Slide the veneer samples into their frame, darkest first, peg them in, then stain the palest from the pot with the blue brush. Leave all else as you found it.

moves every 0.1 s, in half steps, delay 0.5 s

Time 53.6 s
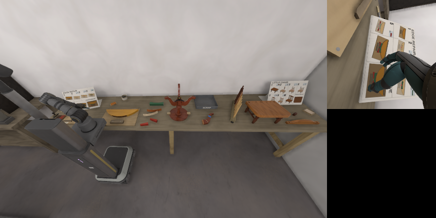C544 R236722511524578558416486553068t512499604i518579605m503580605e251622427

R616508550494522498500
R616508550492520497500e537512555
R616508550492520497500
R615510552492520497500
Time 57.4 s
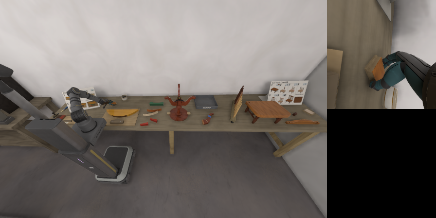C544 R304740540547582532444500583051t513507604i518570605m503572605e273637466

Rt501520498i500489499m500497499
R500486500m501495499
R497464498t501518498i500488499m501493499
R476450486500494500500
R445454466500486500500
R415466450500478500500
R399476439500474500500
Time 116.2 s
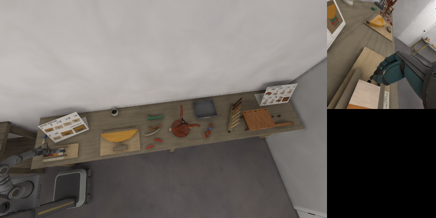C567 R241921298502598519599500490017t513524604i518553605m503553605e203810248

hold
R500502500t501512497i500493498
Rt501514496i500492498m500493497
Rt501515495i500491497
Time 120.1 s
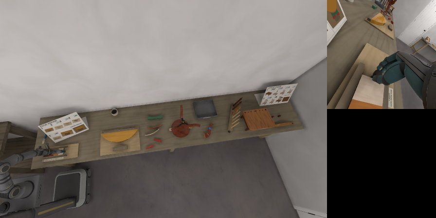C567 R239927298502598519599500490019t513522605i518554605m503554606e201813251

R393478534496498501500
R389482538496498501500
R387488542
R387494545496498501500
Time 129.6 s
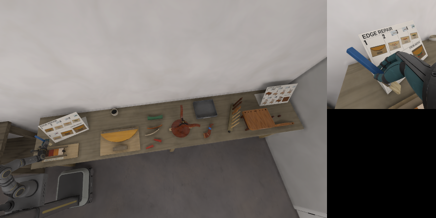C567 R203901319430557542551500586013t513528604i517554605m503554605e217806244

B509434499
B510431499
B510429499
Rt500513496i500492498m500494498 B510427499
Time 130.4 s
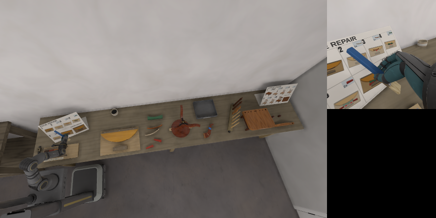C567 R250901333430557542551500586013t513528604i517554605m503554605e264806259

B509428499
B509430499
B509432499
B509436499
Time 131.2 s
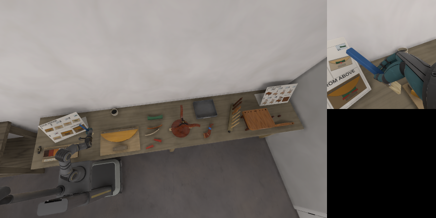C567 R311901351430557542552500585013t513528604i517554605m503554605e324806276

B505459499
B505465499
B504471500
B503477500
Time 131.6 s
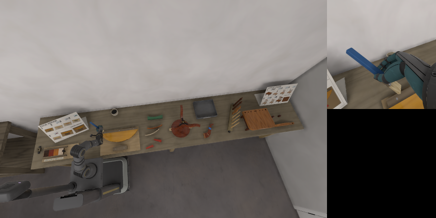C567 R336901359430557543552500585013t513528604i517554605m503554605e349806284

B502484500
B501491500
hold
hold
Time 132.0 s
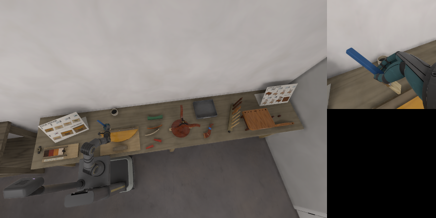C567 R354901364430557543552500585013t513528604i517554605m503554605e366806289

hold
hold
hold
R497500530501494501500
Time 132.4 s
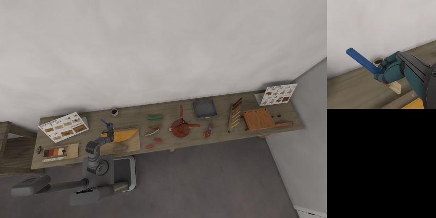C567 R361901366430557543552500585013t513528604i517554605m503554605e373806291

R491500562503488503500
R487502596503480506500
R484502614503476506500
R482502624504474507500
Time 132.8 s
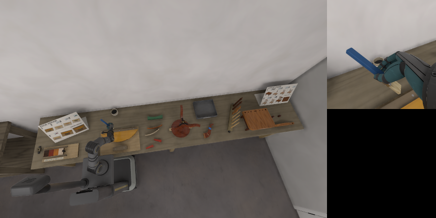C567 R361901366430557543552500585013t513528604i517554605m503554605e374806291

R483502628504474507500
R483502628504474507500
R483504628504474507500
R484510620503476506500
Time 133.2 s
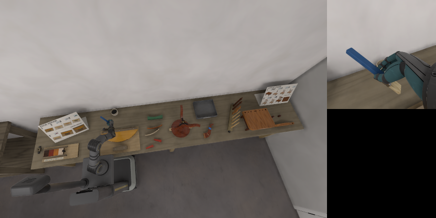C567 R359901377425555537544500590013t513528604i517554605m503554605e375809296

R487522606503480506500
R493538576501488504500
R496548549500494503500
R500536524
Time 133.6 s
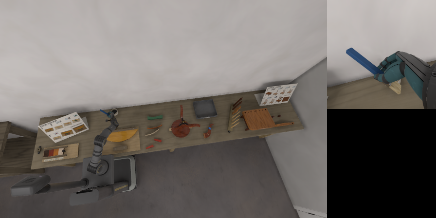C567 R355902401417551524528500596013t513528604i517554605m503554605e379823307

hold
hold
hold
R503520500
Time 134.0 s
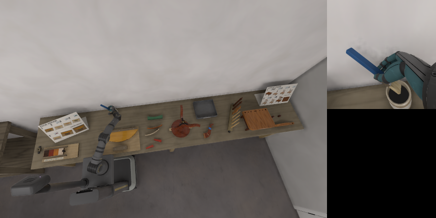C567 R353907418413548514516500599013t513528604i517554605m503554605e378845318

R506542497501500501500
R507560496
R507556496
R506538497
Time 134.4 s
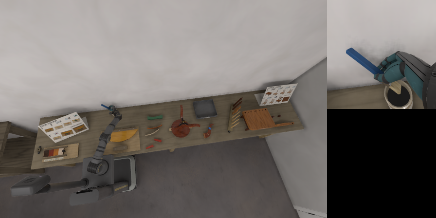C567 R353910420413548514516500599013t513528604i517554605m503554605e377853320

hold
R500492500
R497476500
R497468500
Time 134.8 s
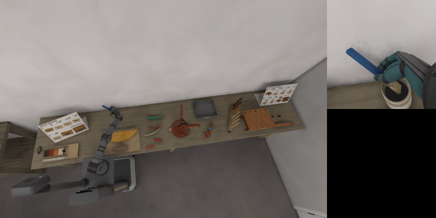C567 R354918420413547514516500599013t513528604i517554605m503554605e378858320

R497468500
R497468500
R496468501
R496468501
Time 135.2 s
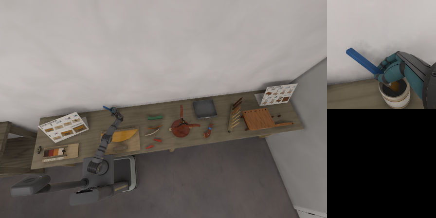C567 R354920419413547514516500599013t513528604i517554605m503554605e378863320

R497470500
R497478500
hold
hold
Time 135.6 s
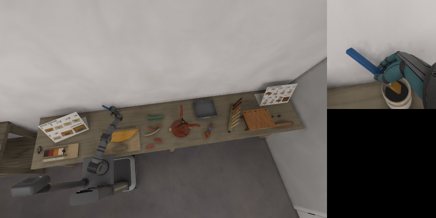C567 R353915419413547514516500599013t513528604i517554605m503554605e378857320

hold
R509484495500502500500
R521470487500508500500
R542464472500518500500
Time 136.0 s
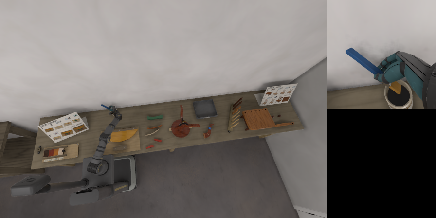C567 R353910420413547514516500599013t513528604i517554605m503554605e377852320

R562472458501528499500
R575478449500536497500
R578484443497540497500
R577488442497540497500
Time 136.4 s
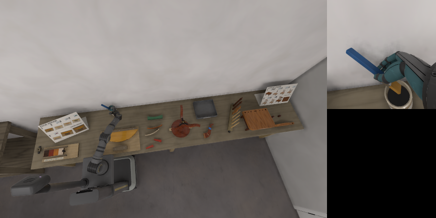C567 R353908419413547515517500599013t512528604i517554605m503554605e377851320

R573494440497540497500
R570498443497540497500
R568502444496540496500
R567504445497540497500
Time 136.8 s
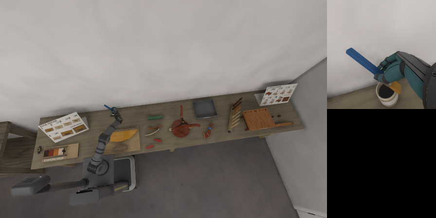C567 R365903412418548531535499594013t512528604i517554605m503554605e382836314

R564506445497542497500
R564506445496542498500
R565504444496542498500
R567502443496540498500
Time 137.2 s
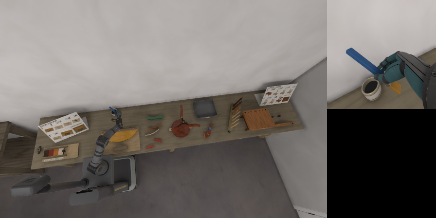C567 R379902402430550551558500581013t512528604i517554605m503554605e384824307

R568500441497540497500
R568498441496540498500
R567498443496540498500
R559496449496536498500
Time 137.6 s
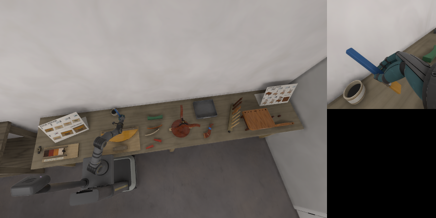C567 R392903392446552566578500563013t512528604i517554605m503554605e382818302

R549496459499528499500
R530496476499516499500
hold
hold
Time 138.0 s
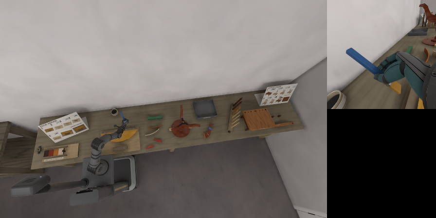C567 R405903382465554577591500541013t512528604i517554605m503554605e380813299

hold
hold
hold
hold
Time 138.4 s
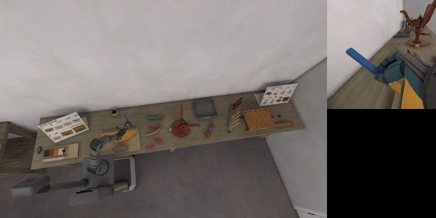C567 R414903375479556580597500526013t512528604i517554605m503554605e378811297

hold
hold
B500501500
B499505500
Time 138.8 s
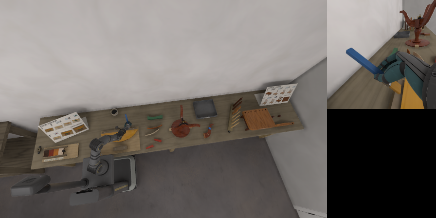C567 R414903375479556580597500526013t512528604i517554605m503554605e378811297

R499500501 B498512500
B497519500
B497525500
B496531500
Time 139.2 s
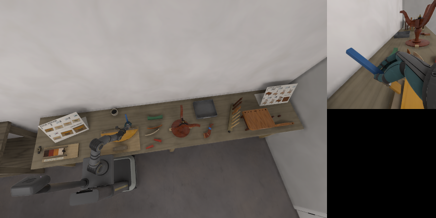C567 R414903375479556580597500526013t512528604i517554605m503554605e378811297

B495537500
B494542501
B493547501
B492552500
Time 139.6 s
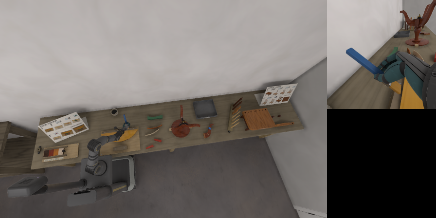C567 R408903373479556580597500526013t512528604i517554605m503554605e374811296

B492557500
B492561500
B491564501
B490567501
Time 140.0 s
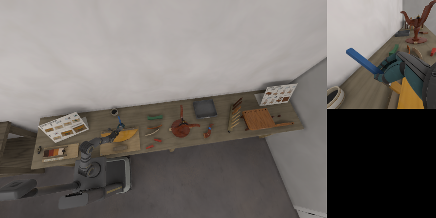C567 R390903368478556580597500526013t512528604i517554605m503554605e354811290

B490570501
B490572500
B489573500
B489574500
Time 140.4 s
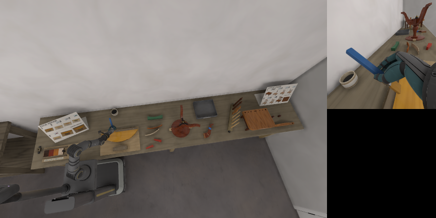C567 R369903362478556580597500526013t512528604i517554605m503554605e336811285

B489575501
B490575501
B490574500
B490573500
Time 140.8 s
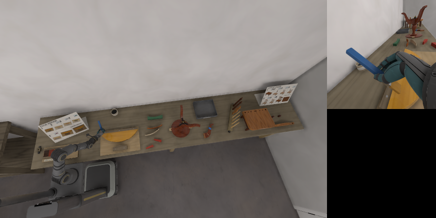C567 R340903353478556580596500526013t512528604i517554605m503554605e308811276

B490571501
Rt502513496i500491497 B490569501
B490566500
B491562500
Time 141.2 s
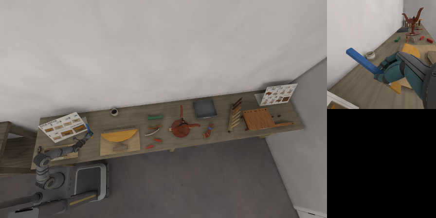C567 R309903343478556580596500526013t512528604i517554605m503554605e278811267

B492558500
B492554501
B493550501
B494545500
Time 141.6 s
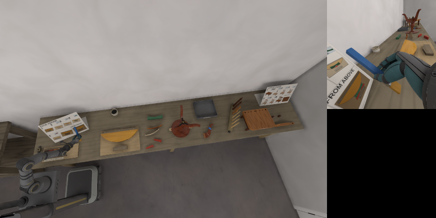C567 R280903335478556580596500527013t513528605i518553605m503554605e248811258

B495539500
B495533500
B496528500
B497522500
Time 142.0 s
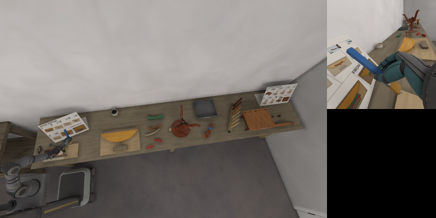C567 R256903328478556580596500527013t513528605i518553605m503553605e224811250

B498515500
B499508500
hold
hold
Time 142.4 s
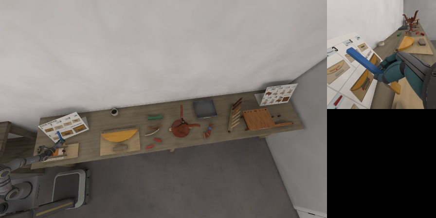C567 R241903323478556580596500527013t513528605i518553605m503553605e208811245

hold
hold
hold
R483522491500506500500t500515495i499490497m501494498
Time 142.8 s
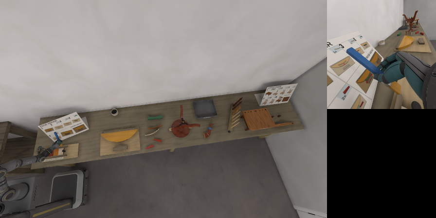C567 R235903321478556580596500527013t513528605i518553605m503553605e201811243

R468546480500514500500t501518493i499488496m501493497
R460562474501518499500
R462560475501518499500
R474552483
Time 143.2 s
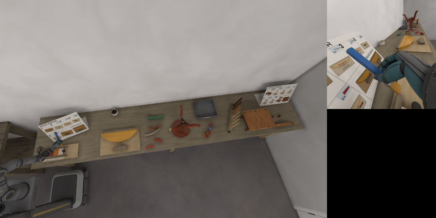C567 R236903321478556580596500527013t513528605i518553605m503553605e201811243

R486542491500506500500
R499528487
R503516479
R504508469
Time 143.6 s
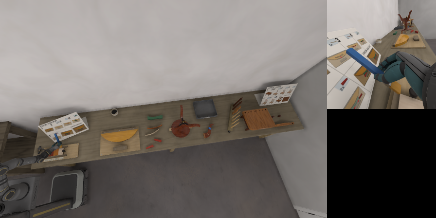C567 R231911318485555582598499519013t513528604i517553605m504553605e199814247

R506504468
R507502466
R507500466
R508500464
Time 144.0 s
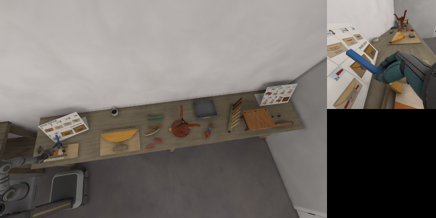C567 R228918315488555583599499515013t513528604i517553605m504553605e197820253

R505500466
R503500476
hold
R498500510
